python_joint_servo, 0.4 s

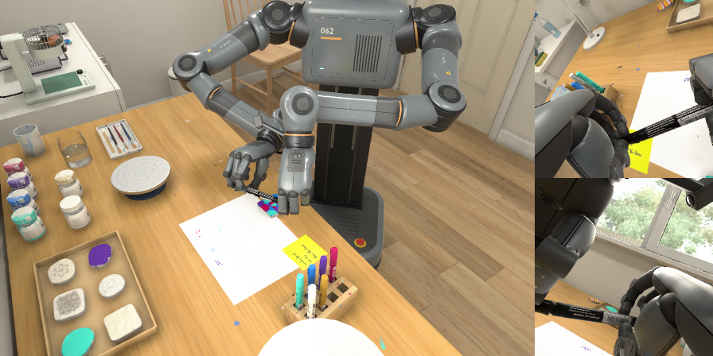R joints 46 61 -75 119 -20 -89 120, 611 -183 121, 70 -12 -70, 60 -44 67, 0, tips 16 33 107, 25 55 108, 6 44 65, -12 42 110. L joints 70 18 -60 84 40 -94 76, 621 -71 114, -13 2 -99, -99 -11 13, 0, tips 17 -40 107, 25 -59 111, 6 -47 117, -14 -43 56. Torso joints 528. Camera 1234 49 708, -74 -21 -64, -24 97 -3
right.servo_j([0.805, 1.061, -1.303, 2.072, -0.344, -1.548, 2.096])
right.gripper.move(0.000)
right.move_thumb(0.016, 0.033, 0.107)
right.move_index(0.025, 0.055, 0.108)
right.move_middle(0.006, 0.044, 0.065)
right.move_ring(-0.012, 0.042, 0.110)
left.servo_j([1.224, 0.321, -1.046, 1.466, 0.705, -1.647, 1.318])
left.gripper.move(0.000)
left.move_thumb(0.017, -0.040, 0.107)
left.move_index(0.025, -0.059, 0.111)
left.move_middle(0.006, -0.047, 0.117)
left.move_ring(-0.014, -0.043, 0.056)
torso.move(0.528)

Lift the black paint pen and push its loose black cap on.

right.servo_j([0.868, 1.151, -1.383, 2.095, -0.387, -1.372, 1.967])
right.move_thumb(0.019, 0.047, 0.100)
right.move_index(0.024, 0.043, 0.100)
left.servo_j([1.210, 0.355, -1.034, 1.502, 0.728, -1.582, 1.210])
left.move_thumb(0.020, -0.046, 0.102)
left.move_index(0.024, -0.043, 0.100)
left.move_middle(0.006, -0.045, 0.115)
left.move_ring(-0.013, -0.042, 0.057)
torso.move(0.527)
